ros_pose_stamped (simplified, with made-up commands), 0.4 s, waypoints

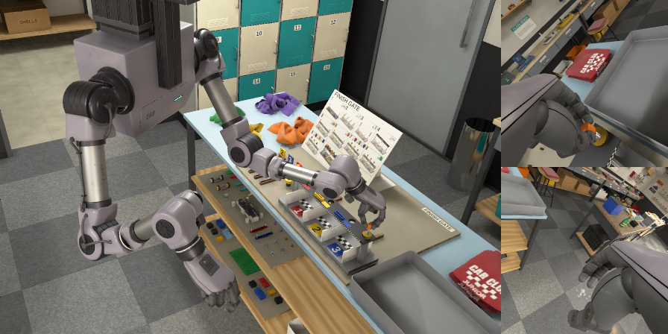R 481 -330 324, 0 0 -100, 100 0 0, 43, tips 15 18 124, 23 76 125, 5 76 125, -11 40 65, -27 38 59. L 659 263 198, 3 -2 -100, -87 -50 -2, 7, tips 15 -35 124, 21 -58 125, 5 -56 125, -12 -43 56, -28 -40 51. Base. Camera 889 -954 1203, -40 72 -57, 86 51 4
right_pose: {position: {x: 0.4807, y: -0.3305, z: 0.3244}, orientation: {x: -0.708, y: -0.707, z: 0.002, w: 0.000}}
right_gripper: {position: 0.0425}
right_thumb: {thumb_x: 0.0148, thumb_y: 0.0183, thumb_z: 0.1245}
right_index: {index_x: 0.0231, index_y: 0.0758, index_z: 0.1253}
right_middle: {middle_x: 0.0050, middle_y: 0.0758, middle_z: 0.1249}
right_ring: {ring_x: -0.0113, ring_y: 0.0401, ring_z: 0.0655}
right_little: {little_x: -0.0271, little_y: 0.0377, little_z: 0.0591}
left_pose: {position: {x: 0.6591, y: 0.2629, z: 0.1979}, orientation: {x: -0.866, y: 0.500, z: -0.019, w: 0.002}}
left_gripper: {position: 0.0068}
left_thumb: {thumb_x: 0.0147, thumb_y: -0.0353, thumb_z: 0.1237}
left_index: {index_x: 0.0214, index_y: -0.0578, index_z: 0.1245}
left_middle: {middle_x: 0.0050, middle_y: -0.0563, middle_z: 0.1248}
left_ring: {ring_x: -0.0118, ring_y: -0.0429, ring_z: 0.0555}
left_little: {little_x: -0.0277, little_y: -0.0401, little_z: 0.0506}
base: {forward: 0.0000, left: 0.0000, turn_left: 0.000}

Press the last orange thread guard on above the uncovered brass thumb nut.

right_pose: {position: {x: 0.4808, y: -0.3306, z: 0.3242}, orientation: {x: -0.708, y: -0.707, z: 0.001, w: 0.000}}
right_gripper: {position: 0.0423}
right_thumb: {thumb_x: 0.0145, thumb_y: 0.0180, thumb_z: 0.1245}
right_index: {index_x: 0.0231, index_y: 0.0763, index_z: 0.1253}
right_middle: {middle_x: 0.0050, middle_y: 0.0762, middle_z: 0.1249}
right_ring: {ring_x: -0.0115, ring_y: 0.0396, ring_z: 0.0653}
right_little: {little_x: -0.0271, little_y: 0.0377, little_z: 0.0592}
left_pose: {position: {x: 0.6587, y: 0.2629, z: 0.1910}, orientation: {x: -0.866, y: 0.501, z: -0.011, w: 0.003}}
left_gripper: {position: 0.0000}
left_thumb: {thumb_x: 0.0168, thumb_y: -0.0581, thumb_z: 0.1147}
left_index: {index_x: 0.0204, index_y: -0.0448, index_z: 0.1194}
left_middle: {middle_x: 0.0050, middle_y: -0.0452, middle_z: 0.1189}
left_ring: {ring_x: -0.0116, ring_y: -0.0427, ring_z: 0.0557}
left_little: {little_x: -0.0275, little_y: -0.0400, little_z: 0.0509}
base: {forward: -0.0001, left: 0.0001, turn_left: 0.000}
